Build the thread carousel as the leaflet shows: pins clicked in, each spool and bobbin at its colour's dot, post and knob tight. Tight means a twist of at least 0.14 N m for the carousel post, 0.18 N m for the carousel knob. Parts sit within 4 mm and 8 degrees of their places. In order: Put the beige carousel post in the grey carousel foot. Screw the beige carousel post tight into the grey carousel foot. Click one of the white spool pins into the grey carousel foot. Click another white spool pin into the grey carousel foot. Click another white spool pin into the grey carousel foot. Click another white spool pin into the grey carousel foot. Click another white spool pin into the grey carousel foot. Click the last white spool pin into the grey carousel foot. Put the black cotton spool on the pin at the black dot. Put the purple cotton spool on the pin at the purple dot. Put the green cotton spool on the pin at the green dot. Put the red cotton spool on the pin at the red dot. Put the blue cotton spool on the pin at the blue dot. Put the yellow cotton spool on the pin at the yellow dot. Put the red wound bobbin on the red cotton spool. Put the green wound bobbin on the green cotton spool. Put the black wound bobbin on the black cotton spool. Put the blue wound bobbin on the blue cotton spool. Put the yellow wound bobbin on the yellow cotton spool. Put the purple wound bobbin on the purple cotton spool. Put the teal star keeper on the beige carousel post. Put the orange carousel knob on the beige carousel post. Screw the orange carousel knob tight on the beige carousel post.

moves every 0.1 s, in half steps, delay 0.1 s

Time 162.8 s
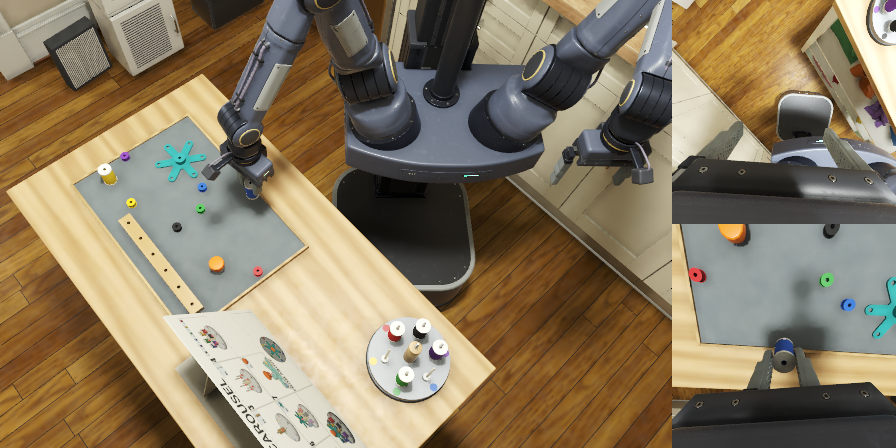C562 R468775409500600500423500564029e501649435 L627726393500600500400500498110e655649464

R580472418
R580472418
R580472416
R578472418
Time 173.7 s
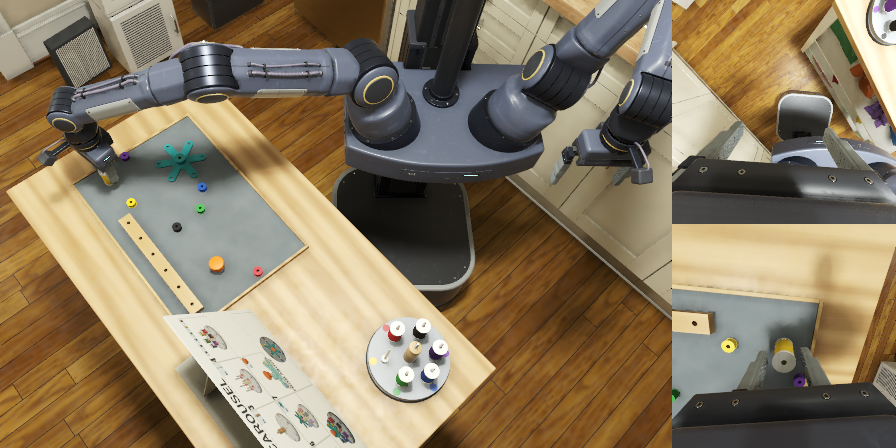C562 R379787426500600500421500562045e451698426 L627726393500600500400500498110e655649464

R502498502500500500460
R502498502500500500460
R502498502500500500460
hold
R502498502500500500463
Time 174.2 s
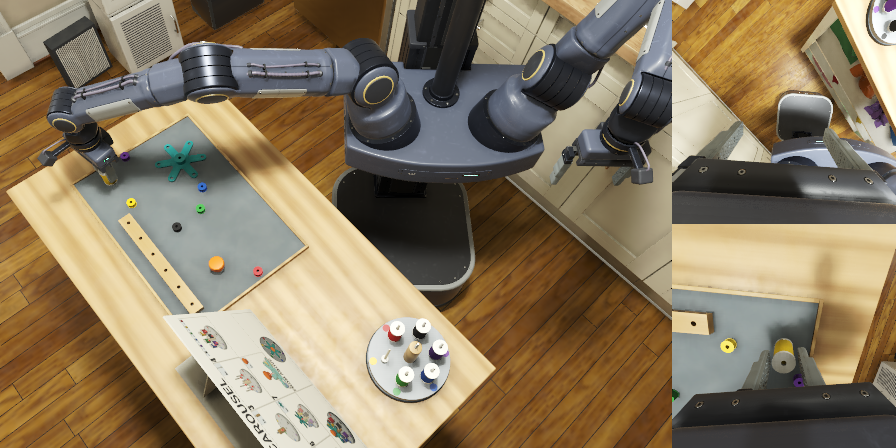C562 R379787426500600500421500562027e451698426 L627726393500600500400500498110e655649464

hold
hold
R502498500
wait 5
R513478494e512482489
R528460484e527460481
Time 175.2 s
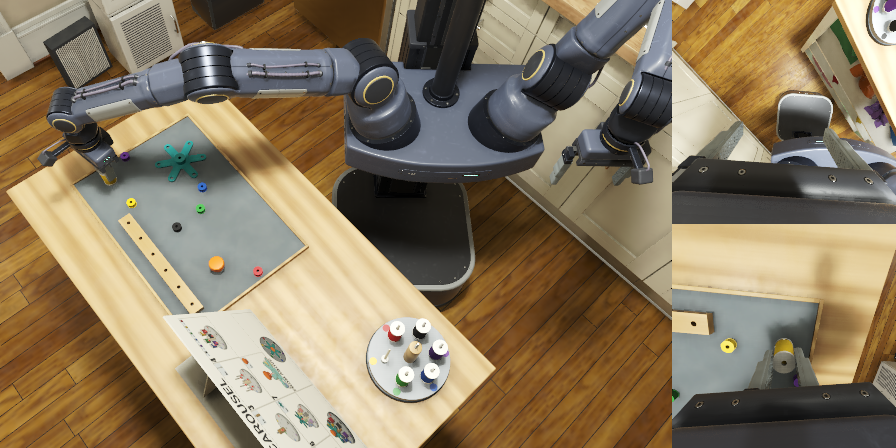C562 R379787426500600500421500562027e452697425 L627726393500600500400500498110e655649464

R557450465e546434474
R579458450e561424470
R593462440e567422471
R595468440e568430475
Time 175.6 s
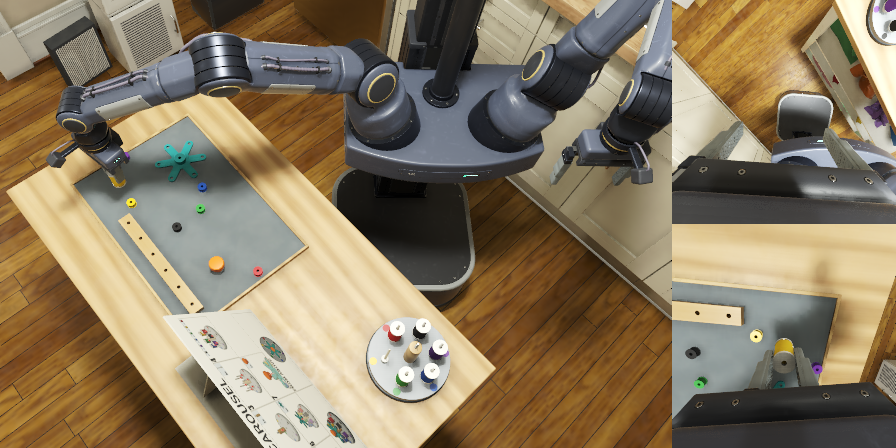C562 R392778417499600500421500562027e464682419 L627726393500600500400500498110e655649464

R595472442e565440482
R595476440e564446486
R597476438e564448490
R597476438e563454494
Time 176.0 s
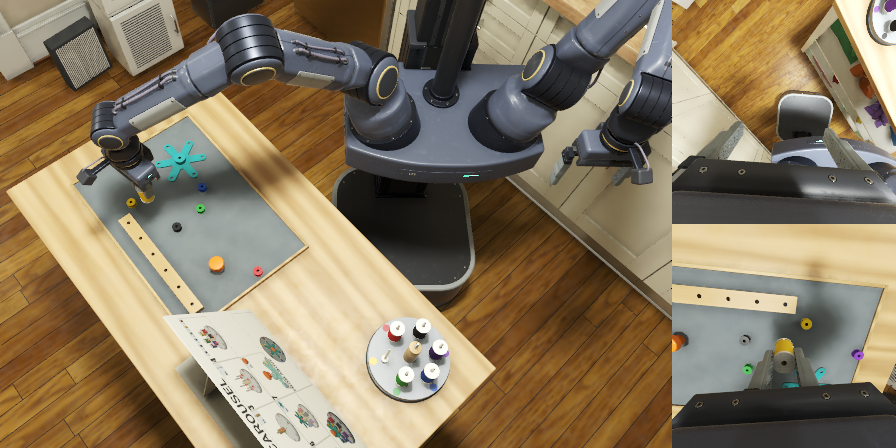C562 R411773404500600500421500562027e478669417 L627726393500600500400500498110e655649464

R597478438e561458498
R593480440e557464500
R593480440e554468501
R597482440e554472501
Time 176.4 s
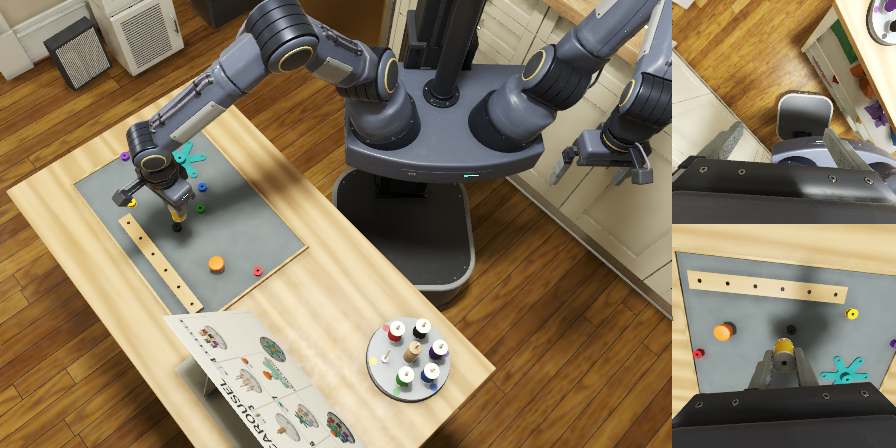C562 R431768391500600500421500562027e490661416 L627726393500600500400500498110e655649464

R597482440e552476501
R595482440e549480498
R595482438e549484496
R595484440e547488494
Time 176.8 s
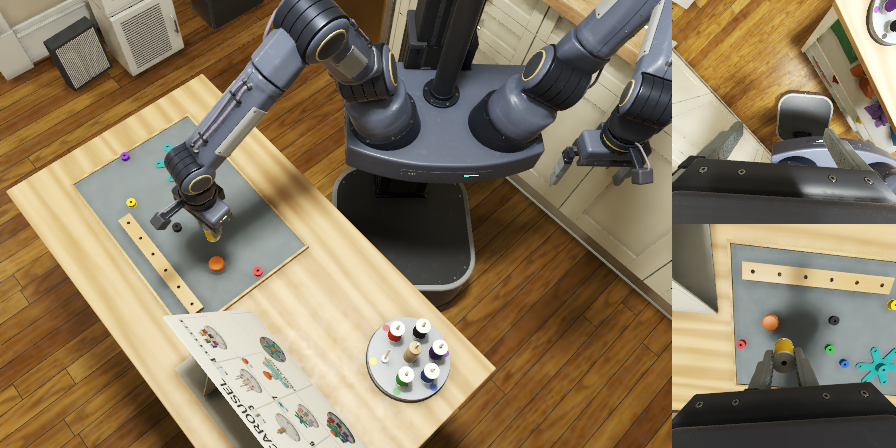C562 R451765378500600500421499562027e501657416 L627726393500600500400500498110e655649464

R595484438e548490490
R595484440e548494488
R595484438
R595486440
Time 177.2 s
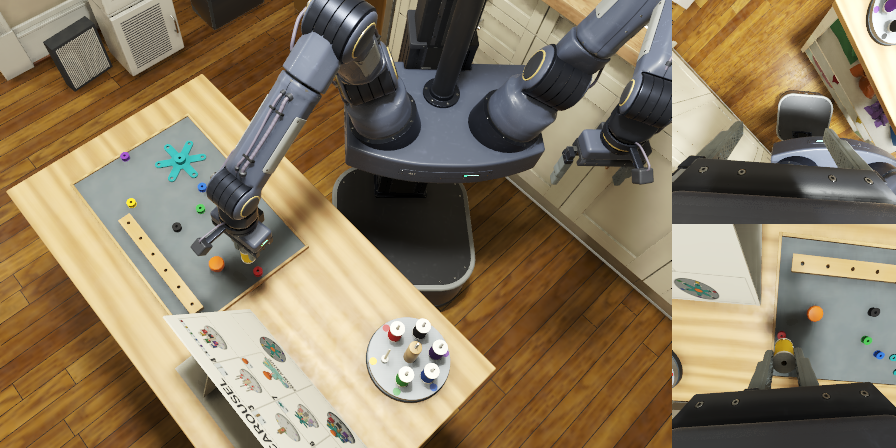C562 R471762365500600500421499562027e511656414 L627726393500600500400500498110e655649464

R595486438
R595486440
R595486436
R593486440
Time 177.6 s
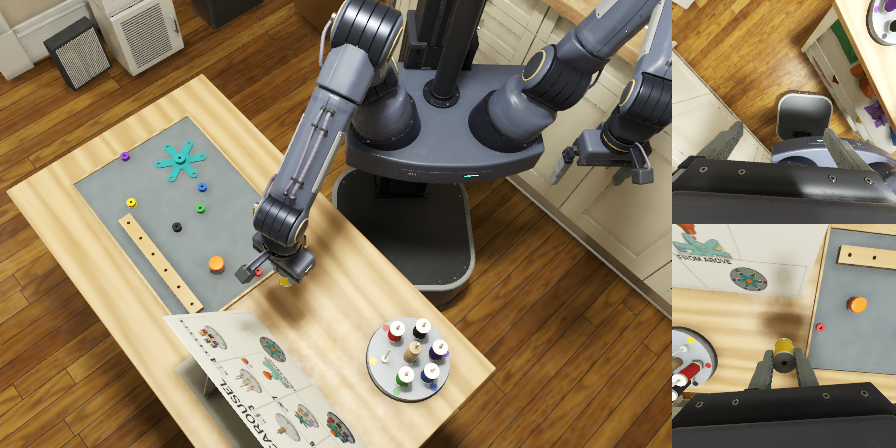C562 R494759350500600500421499562027e521657410 L627726393500600500400500498110e655649464

R595488438
R597488438
R597488438e554526471
R595488438e555530469
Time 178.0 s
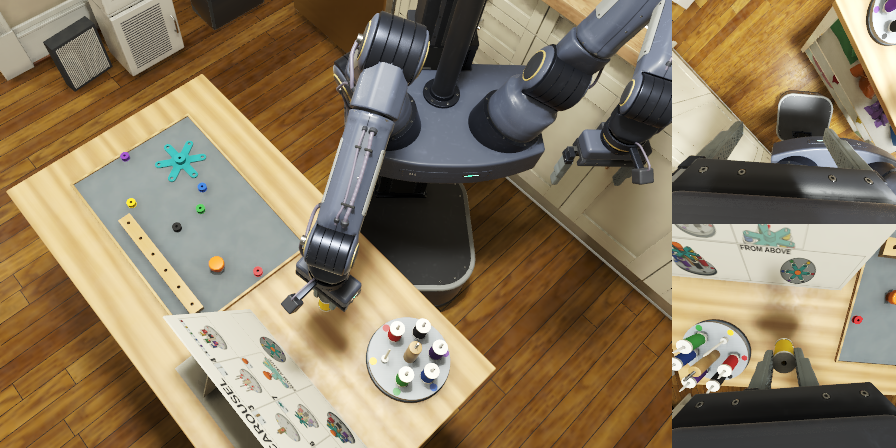C562 R512757339500600501421499562027e532661404 L627726393500600500400500498110e655649464

R595490438
R591492442
R579496450
R562500460
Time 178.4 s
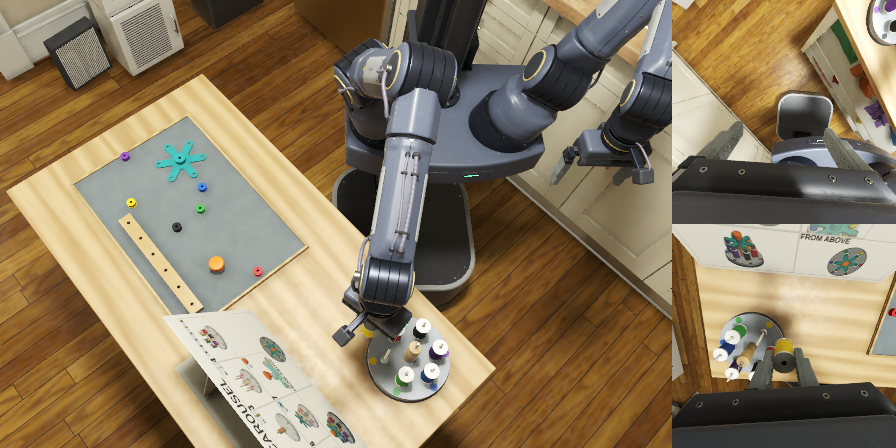C562 R533755325500600501421499562027e541669398 L627726393500600500400500498110e655649464

R537502477
R511500493
hold
hold
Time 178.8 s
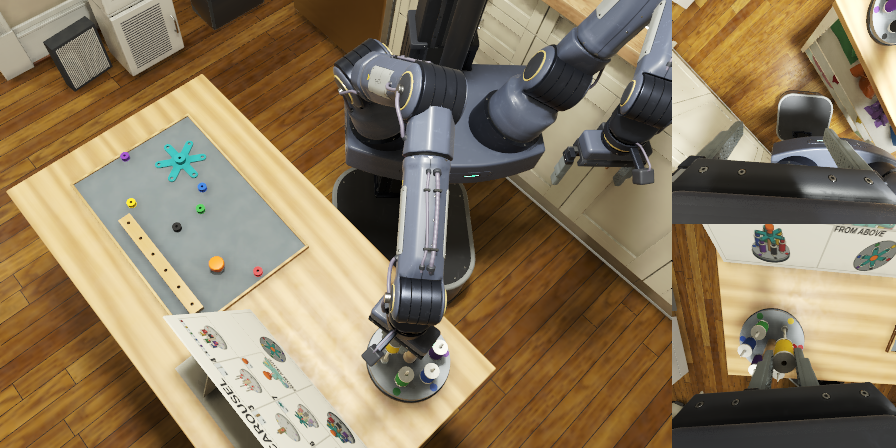C562 R538755322500600500421500562027e543671396 L627726393500600500400500498110e655649464

hold
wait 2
R497500504
hold
R498498502
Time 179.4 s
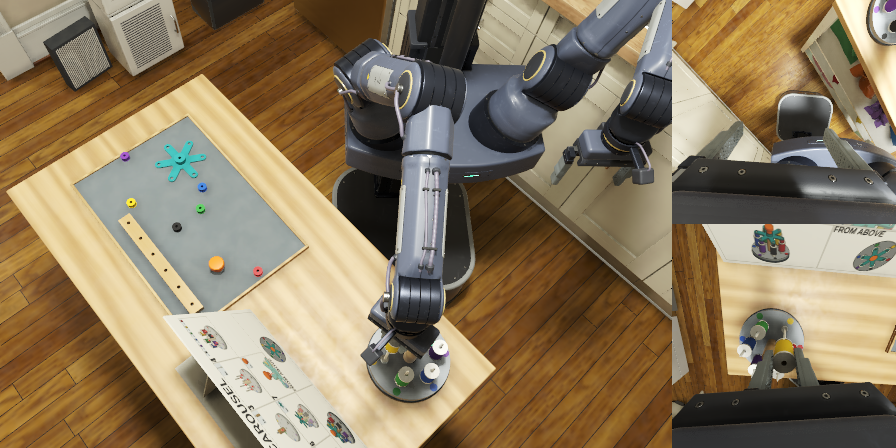C562 R538755322500600500421500562027e543671396 L627726393500600500400500498110e655649464

hold
hold
R498516502
R498530502
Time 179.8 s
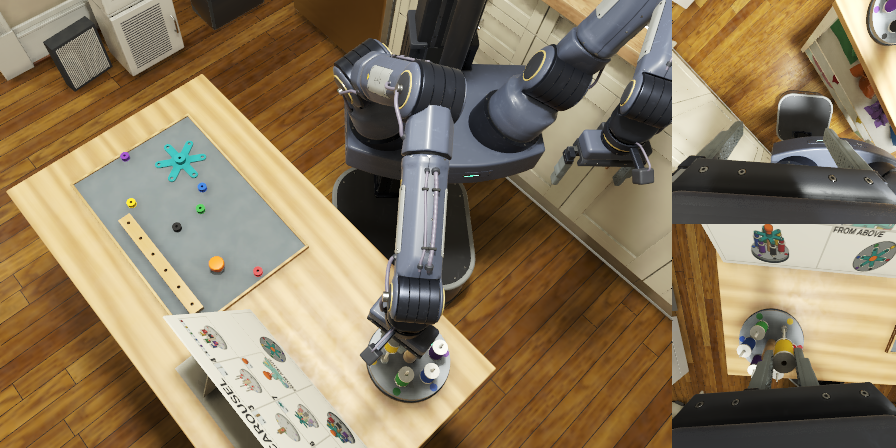C562 R538755322500600500421500562027e543672396 L627726393500600500400500498110e655649464

R500530500
R500520502
R500524502
R498534502
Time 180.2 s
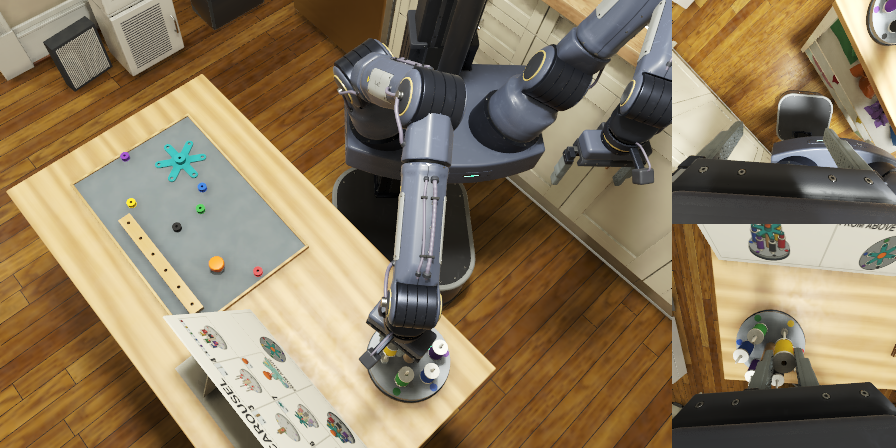C562 R537762322500600500421500562027e543673394 L627726393500600500400500498110e655649464

R500544502
R500548502
R500548502498500500500
R498548502
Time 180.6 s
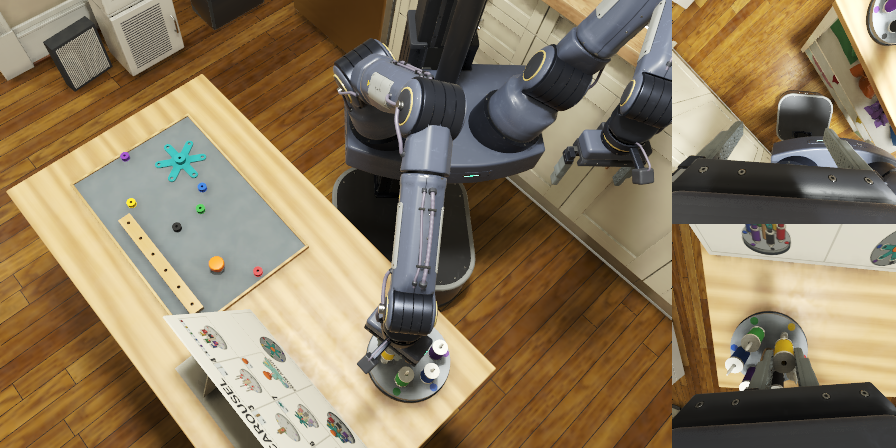C562 R538771322500600500421500562027e544677391 L627726393500600500400500498110e655649464

R498542502
R500532502500500500514
R500516502500500500510
R500504502
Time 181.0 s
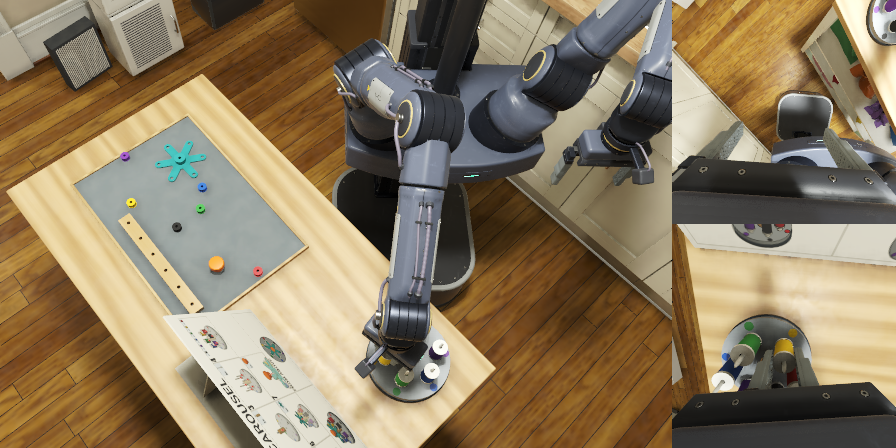C562 R537779322500600500421500562029e544680389 L627726393500600500400500498110e655649464

hold
hold
hold
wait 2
R500466502e505488509
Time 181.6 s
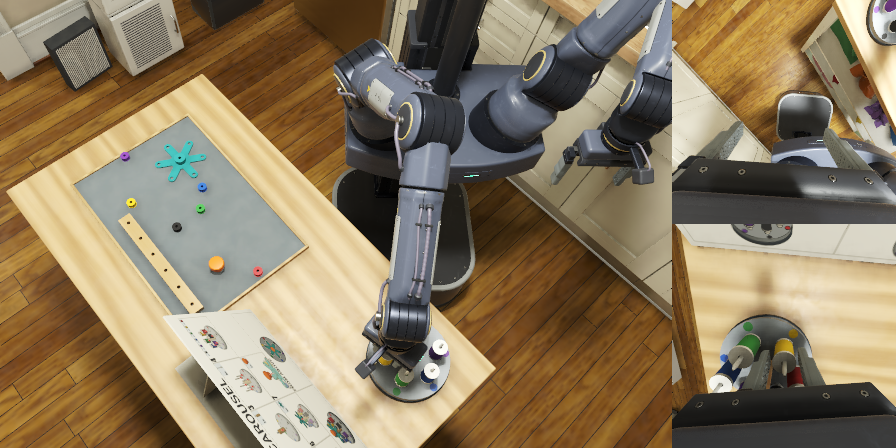C562 R537779322500600500422500562037e544680389 L627726393500600500400500498110e655649464

R500434502500498500500e503474521
R500412502498492500500
R491416507500486500500
R475420519500476500500
